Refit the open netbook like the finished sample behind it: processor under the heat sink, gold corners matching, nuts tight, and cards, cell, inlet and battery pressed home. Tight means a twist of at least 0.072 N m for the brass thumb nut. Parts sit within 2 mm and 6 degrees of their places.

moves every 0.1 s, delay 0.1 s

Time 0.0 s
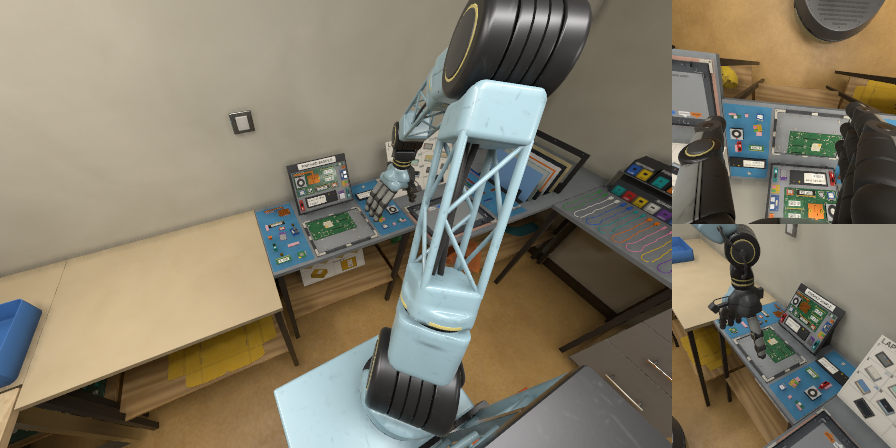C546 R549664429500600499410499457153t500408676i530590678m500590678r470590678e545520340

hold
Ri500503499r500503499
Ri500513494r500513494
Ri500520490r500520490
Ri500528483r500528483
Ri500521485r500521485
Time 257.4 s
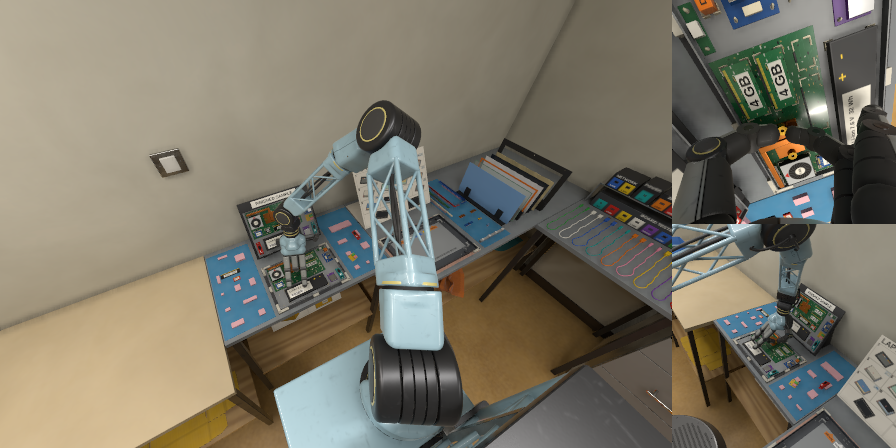C546 R453728406500599486501486401006t500482658i530606672m500512661r470606672e525572391

R501500500498554501500
R501500499499553500500
R501500499499552500500
R501500499500552500500
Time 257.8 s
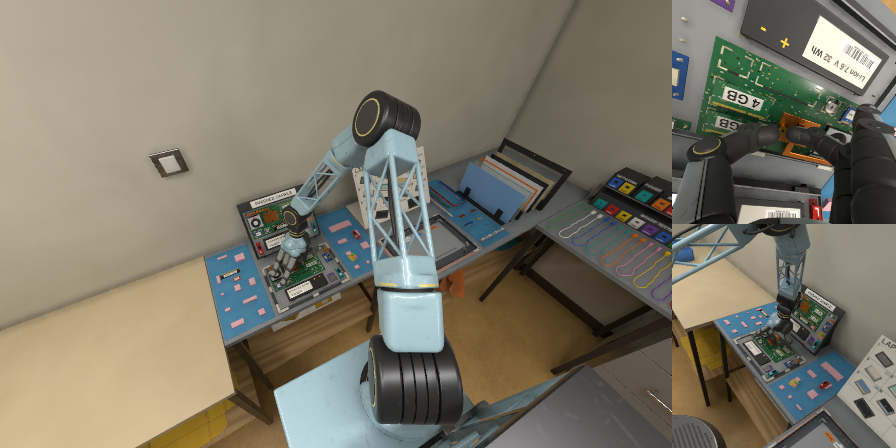C546 R453728406488599488429483432006t500483658i530602674m500512661r470602674e521564387

R500500499500552500500
R500500500500546500500
R500500500500526500500
R500499500500508500500
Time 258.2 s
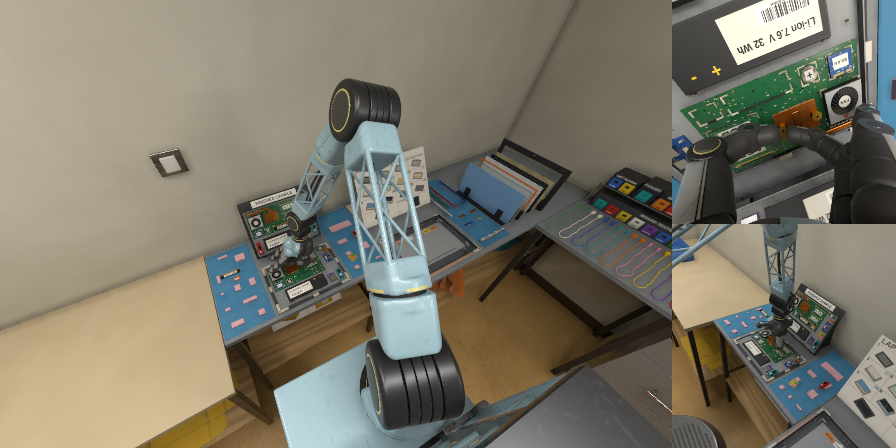C546 R454728407483599499401483500006t500483658i530602674m500512661r470602674e507555379

hold
hold
R500500500500498499500t500505498i500504498m500491495r500504498
R501500500500497499500t500501499i500501499m500498499r500501499
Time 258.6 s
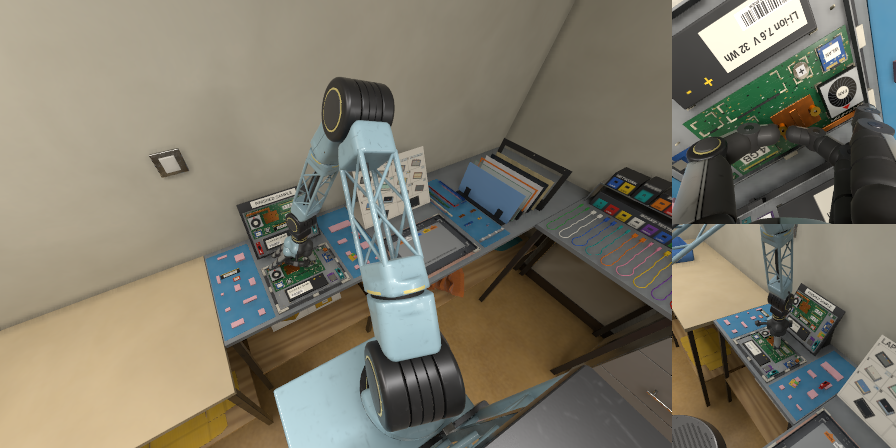C546 R453728407483599500402483507006t500483658i530602674m500512661r470602674e505554378

R501500500500495500500t500499500i500499500m500501500r500499500
R501500500500490500500i500499501r500499501
R500500500500473500500t500498500m500502500
R500501500500455500500t500498500
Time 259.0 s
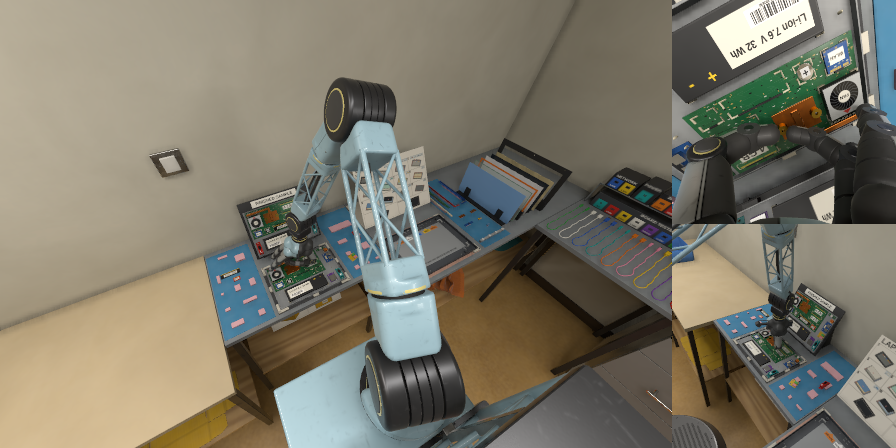C546 R454728407484599499401484498008t500483658i530602674m500513661r470602674e507555379

R501500501500448500500t500497500i500509494m500504500r500509494
R500500501499449500500t500499499i500515489m500503499r500515489
R499500500500449500500i500515490r500515490
R500501500501448500500i500512491r500512491
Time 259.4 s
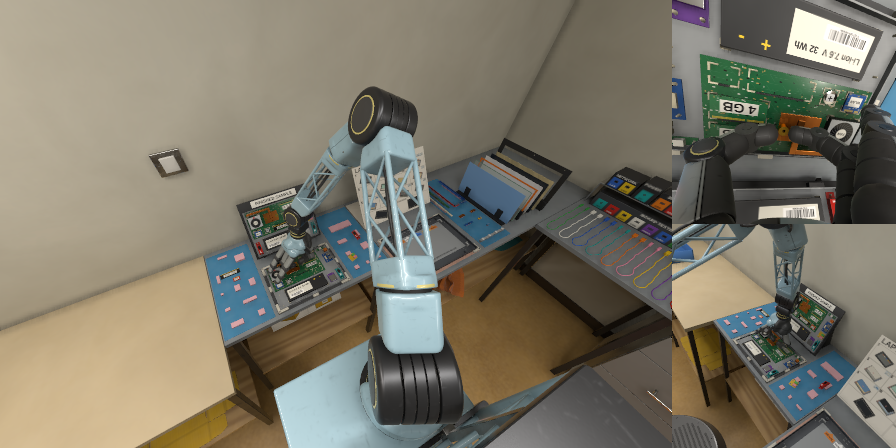C546 R453728406489599488428484433013t500480658i530609669m500516661r470609669e521564387

R500500500501447499500i500509493r500509493
R500500500502446499500i500506495r500506495
R499501499503446500500i500503497r500503497
R500500499502447501500i500502498
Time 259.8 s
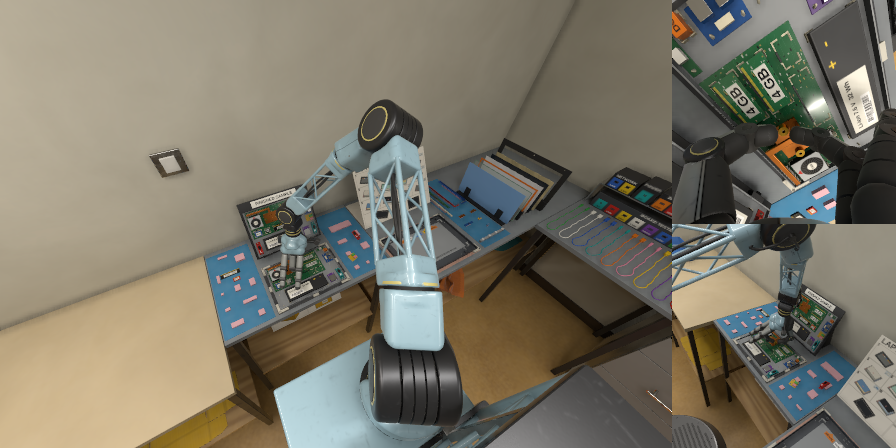C546 R454728406500599485499485401013t500481657i530623659m500517660r470623659e526572391

R500500499501448500500i500502498r500502498
R500500500500449500500i500504496r500504496e503510505
R500500500500450500500
R501500500500464500500
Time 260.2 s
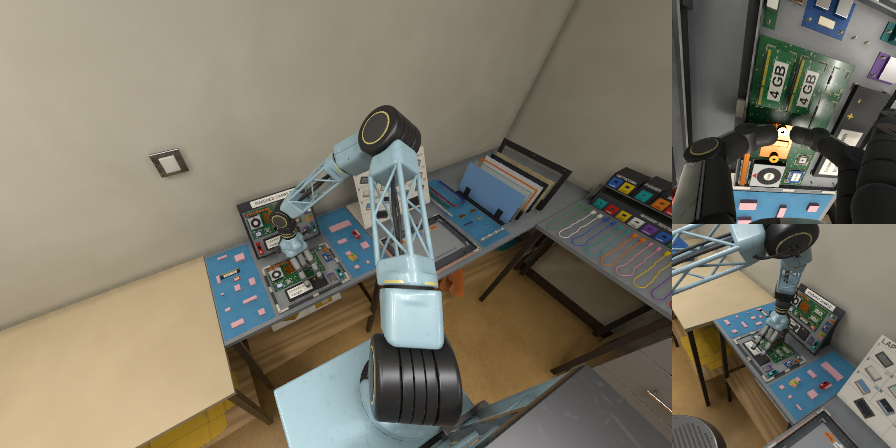C546 R454728406508599491571488431013t500481657i530622659m500517660r470622660e527577393

R500500500500484500500r500503497
hold
R500500500
Ri500503498m500499500
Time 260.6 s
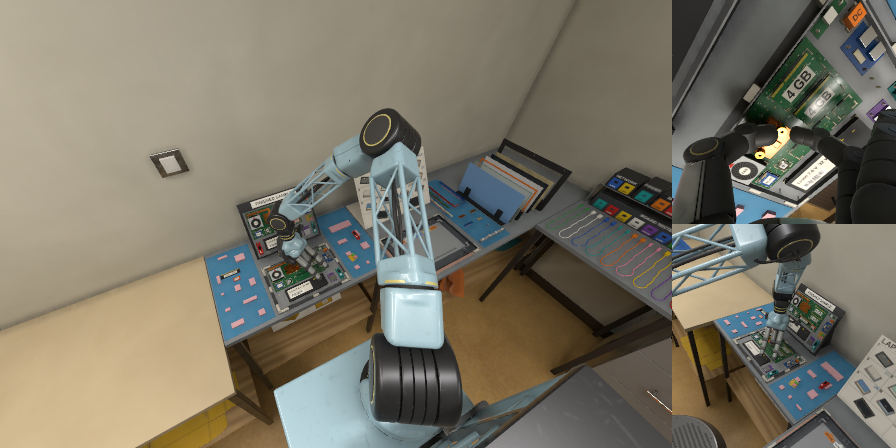C546 R454728406511599494590488458013t500481657i530622659m500517660r470621660e528578394

Rt500504501m500496500
R500499500500502500500t500505501m500495500
Rm500495500
R500500499500502500500t500499500m500495500
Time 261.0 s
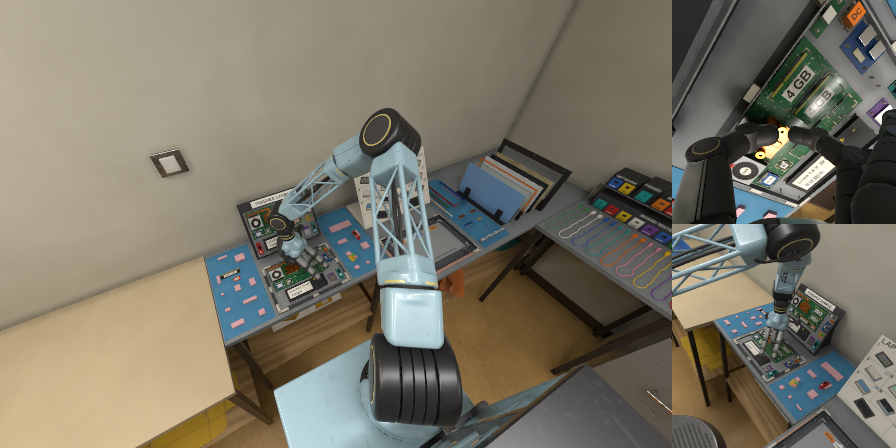C546 R454728406510599494589488457009t500482658i530624657m500514660r470621660e528578394

R501500499500504500500m500495500
R501501499500506500500t500503498i500499501m500497498r500503497
R500500500500518500500t500507496i500494505m500494495r500500499e501500500
R499500500500537500500t500509495i500493506m500490493r500496503
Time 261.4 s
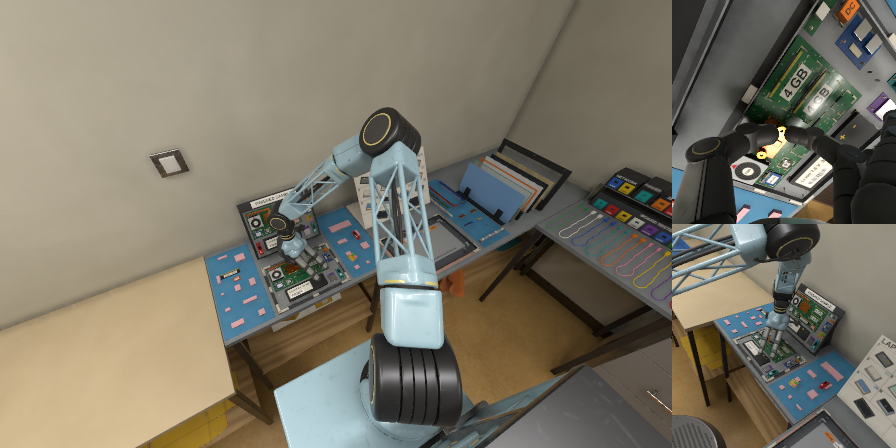C546 R454728406510599493587488452006t500482659i530624657m500511661r470621661e527577394

R500500500500548500500i500492506r500494505
R500500500500551499500t500509496i500492506m500488493r500495504e498491496
R500500500499551499500i500492506r500496503
R500500500498552500500i500492505r500496502
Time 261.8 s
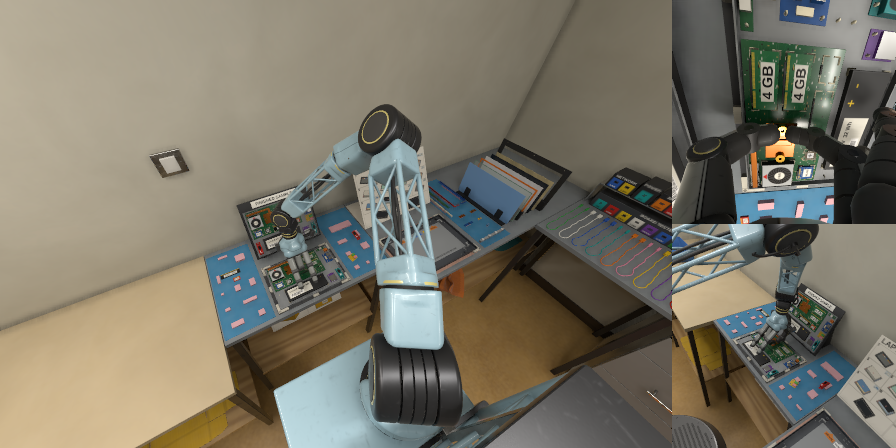C546 R454728406505599488539487409006t500483658i530616664m500512660r470612667e527575393

R501500500497553500500i500492505r500497502
R501500500497553501500i500492505r500498501
R500500500498552501500t500508496i500492505r500495503
R500500500499552500500i500492505m500487492r500496503
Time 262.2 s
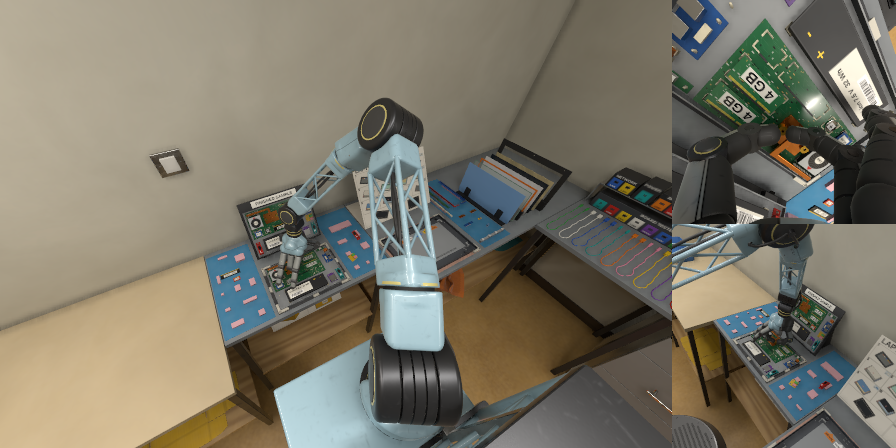C546 R454728406494599485462484409005t500484658i530606670m500512661r470609670e526569390

R500500500499552500500i500493504r500496502
R500500499500551500500
R500500499500550500500t500507496r500501499
R500500500500547500500r500498501
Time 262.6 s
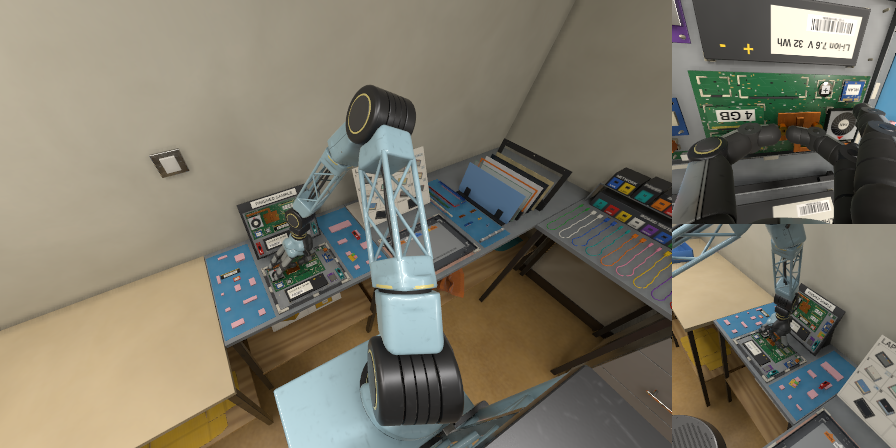C546 R453728406484599493409483463005t500484658i530598675m500512661r470603673e516560383

R500500500500529500500r500496502
hold
R500499500500501499500
Rr500497501
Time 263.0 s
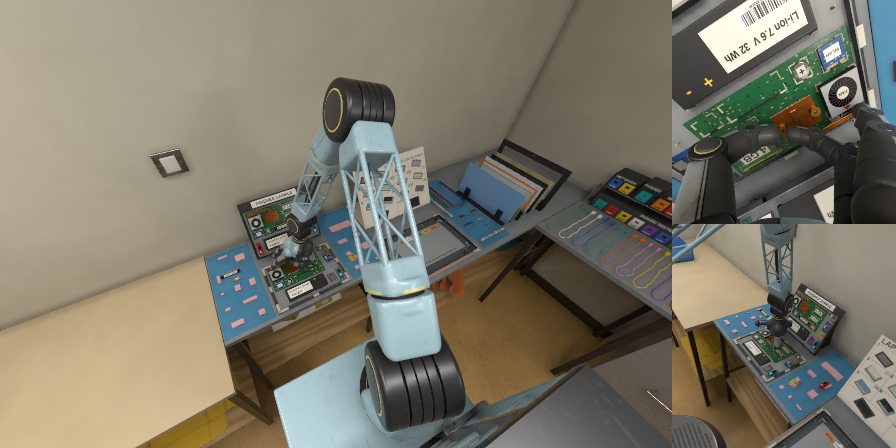C546 R454728407483599501402483507005t500484658i530597676m500512661r470600674e506554378

hold
Rt500505497m500490494
R500500500500498500500t500502499m500496498r500501500
R501500500500497500500t500499500m500501500r500502499
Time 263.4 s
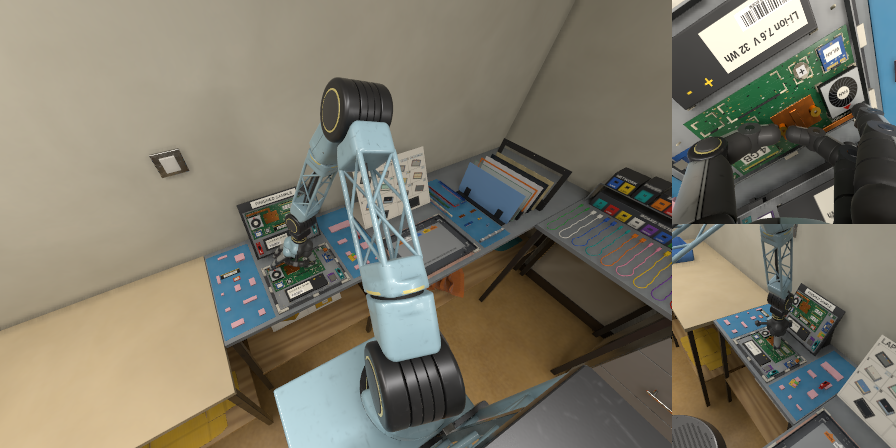C546 R453728406484599501402484507005t500484659i530597676m500512661r470597675e504554378

R501500500500495500500
R500500500500489500500t500498500m500501500
R500500500499473500500t500498500m500502500r500501500
R501501500499458500500t500496500i500512493m500505500r500512493
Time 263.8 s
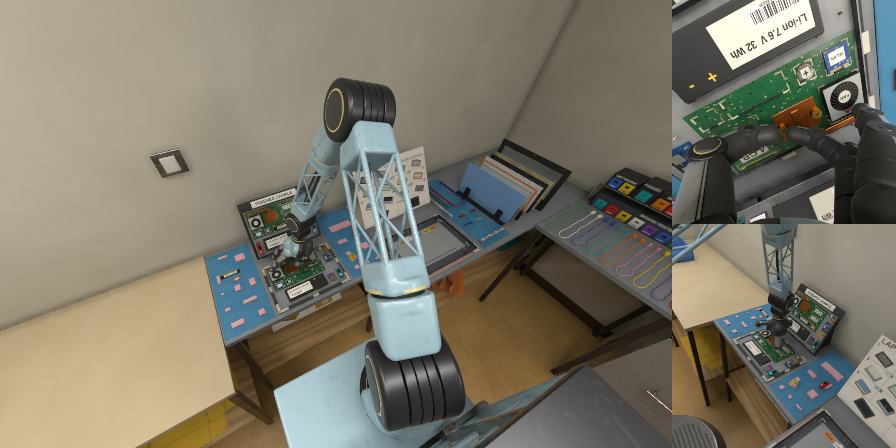C546 R454728407484599499401484498007t500483658i530597676m500513661r470599674e507555379

R501500501500451501500t500498499i500516490m500504499r500516490
R500500500500449501500i500520487m500502499r500516489
R499500500500449500500i500516489r500514490
R500501500501448499500t500501500i500512491r500510492
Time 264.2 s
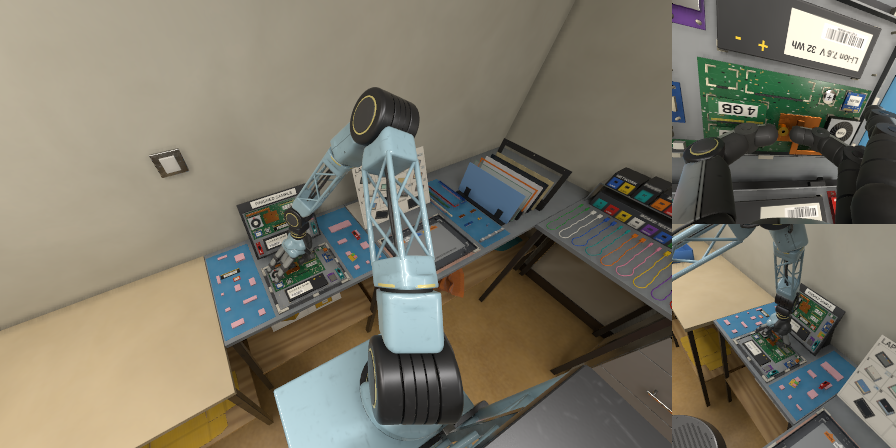C546 R454728406488599489426483434014t500480658i530612667m500517661r470613666e522564387

R500500500502447499500r500506495
R500500500502447499500i500503497r500502498
R500501500502447500500r500505496
R500501500502448500500i500502498
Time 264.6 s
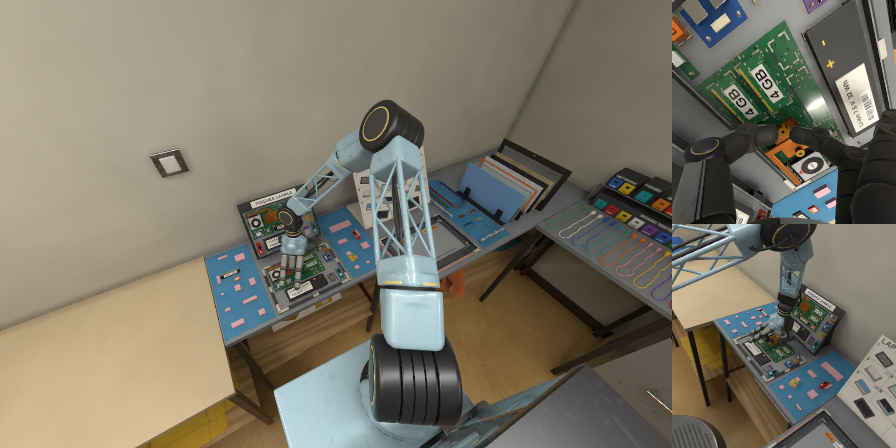C546 R454728406499599485496485401013t500481658i530623659m500517660r470621661e527573391

R500500500502450500500i500504496r500503497
R500499499501450500500e503510504
R500500499500449500500
R500500500500459500500
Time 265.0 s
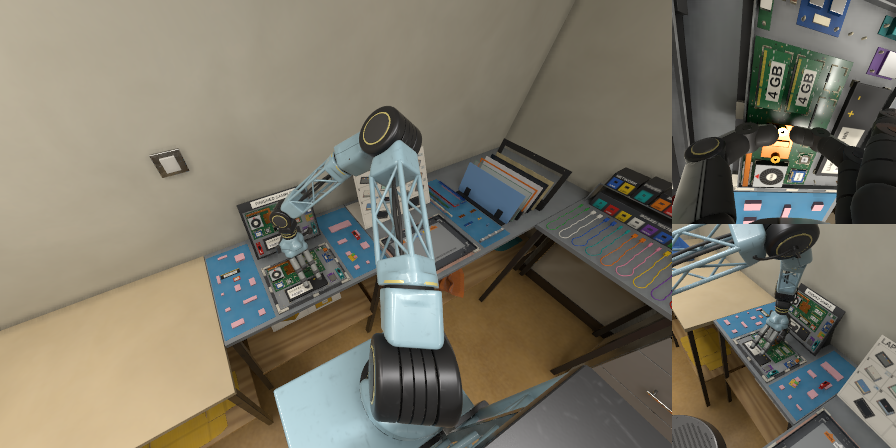C546 R454728406508599491568488427013t500481658i530622660m500517660r470624657e528577394

R499500500500480500500
hold
R500500500500500500500
hold
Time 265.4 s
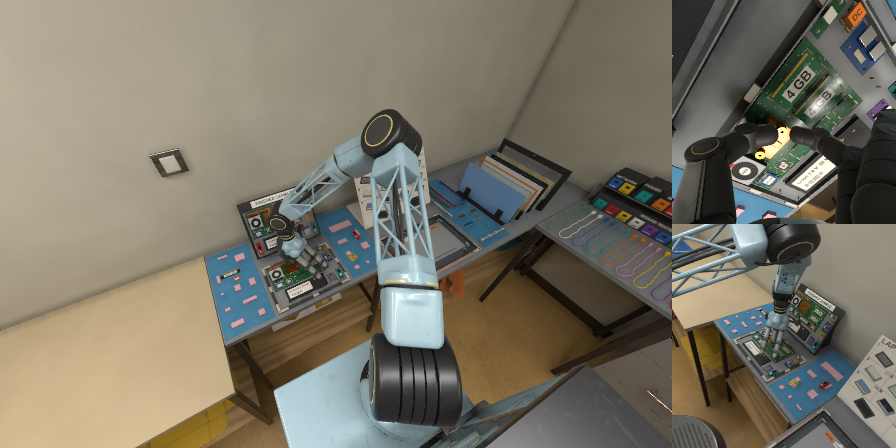C546 R454728406510599494590488458013t500481658i530622660m500517660r470625657e529579394

hold
R500500500500502500500t500503500i500503497m500496500
Rt500505500m500495500
R500499499500502500500t500500499m500495500
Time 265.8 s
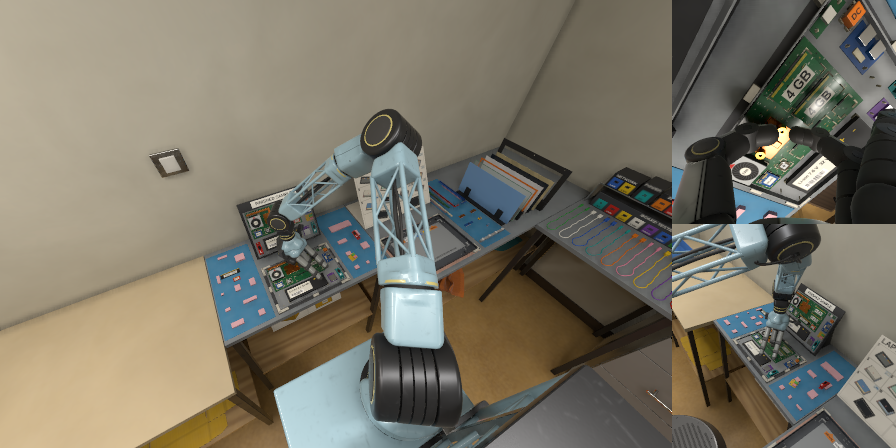C546 R454728406510599494589488457010t500482658i530621660m500515660r470625657e528579394

R500500499500503500500t500499500m500495500
R501500500500505500500m500495500
R500500500500509500500t500501499m500499499
R500500500500525500500t500504498i500502498m500495496r500497502
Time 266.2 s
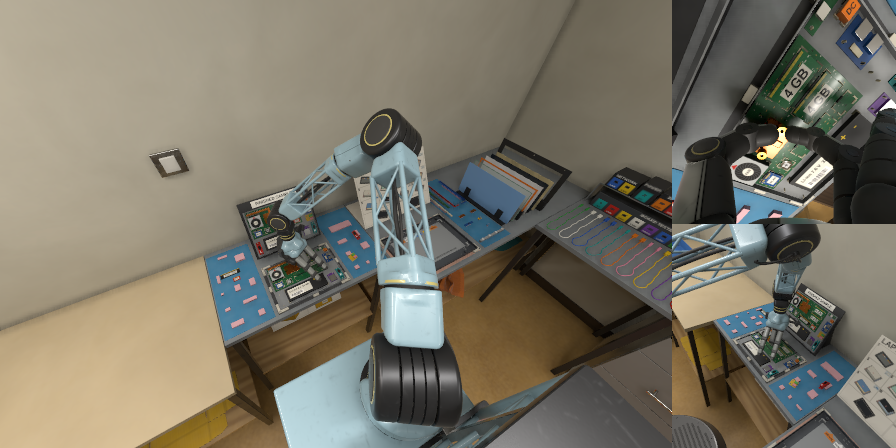C546 R454728406510599493586488451007t500481658i530621660m500511661r470625657e528578394

R500500500500542500500t500506497i500498501m500491494r500493506e500495498
R500499500500550500500t500507496i500495504m500488493r500493506
R500499500499551500500i500493505r500492506
R500499501498551500500t500508496i500495504r500492506
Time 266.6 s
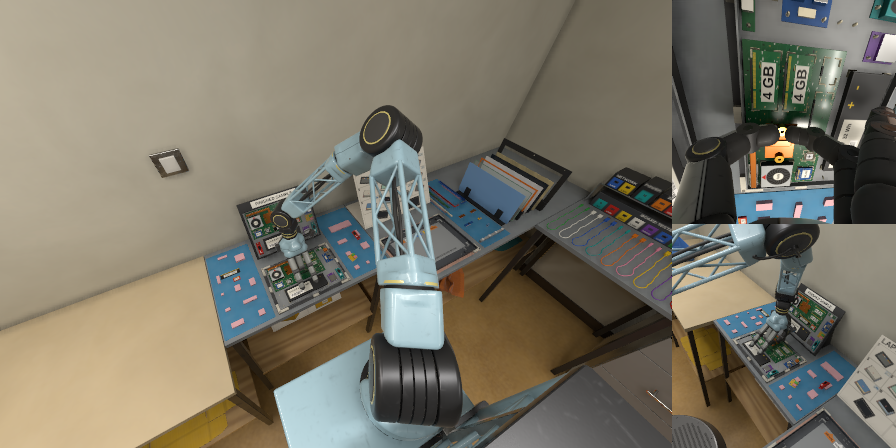C546 R454728406505599488541488410006t500482658i530614666m500511660r470618662e528576393

R500499501497552500500i500497502r500492506
R500499501497552500500m500487493r500492505e499489495
R500499500498552500500i500500499r500492505
R500499500499551500500i500501499m500487492r500492505
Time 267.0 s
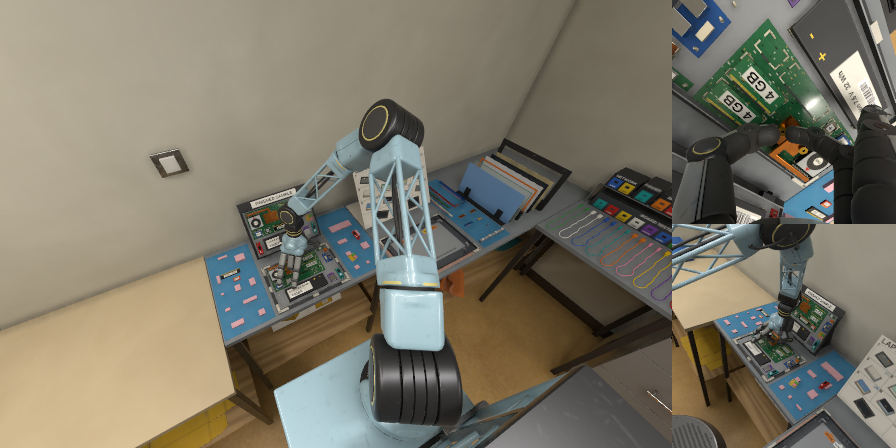C546 R453728406494599485465484408006t500483658i530606671m500512661r470608669e527571391

R500499500499550500500r500492505
R500500500500549501500r500492504
R500499500500549500500
R500499500500549500500
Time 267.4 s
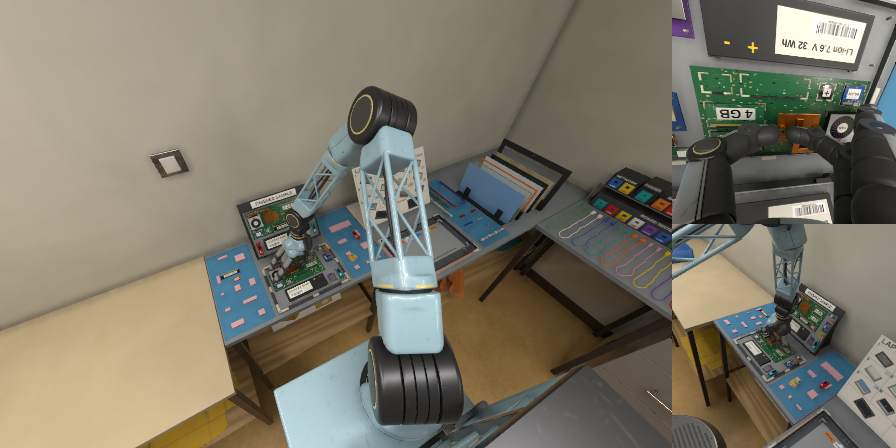C546 R453728406485599493411483458005t500483658i530603673m500512661r470599675e519562385

R500499500500544500500r500497501
R500499500500525500500
hold
hold
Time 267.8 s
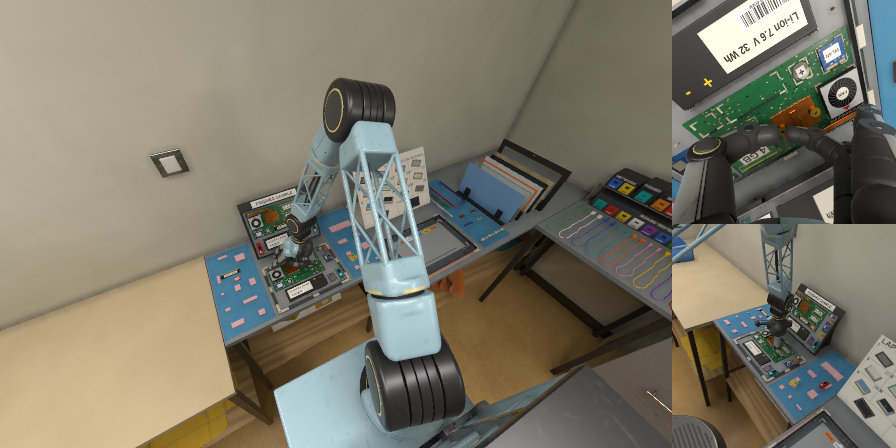C546 R454728407483599501402483507005t500483658i530603673m500512661r470595676e506555379

hold
R501500501500498499500t500505498i500503498m500491495
R501500501500497499500t500501500i500501499m500498499
R501500501500495500500t500499500i500501500m500501500
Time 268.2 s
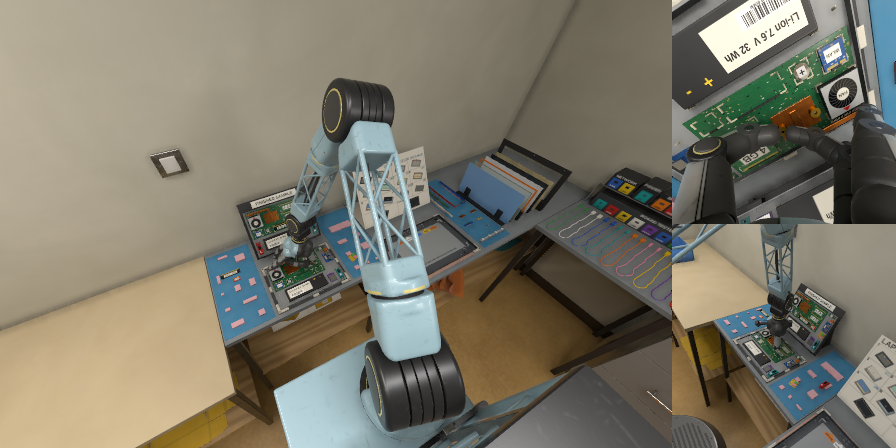C546 R453728407484599500401484506005t500483658i530603674m500512661r470595676e505555378

R501500501500489500500
R501500500499473500500t500498500m500502500
R500500499499457500500t500498500
R501500501500451500500t500496500i500509494m500505499r500512494
